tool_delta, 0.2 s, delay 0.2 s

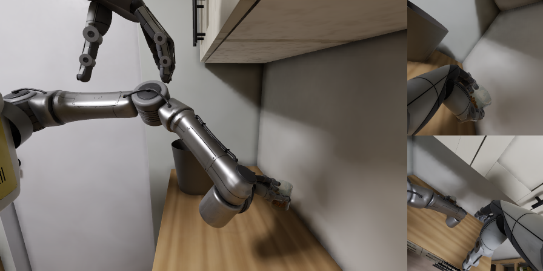R -121 -13 336, 0 100 0, 100 0 8, 104, tips 9 -10 133, 25 112 135, 7 113 135, -11 113 131. L 220 309 536, 95 29 12, 12 1 -99, 47, tips 13 -17 134, 25 -81 135, 6 -80 135, -11 -78 131. Camera 451, 0 25 97, 100 0 0

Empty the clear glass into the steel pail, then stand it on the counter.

R501500500500500500500 L539455456504491505485t502477496i499511498m500507498r500504499
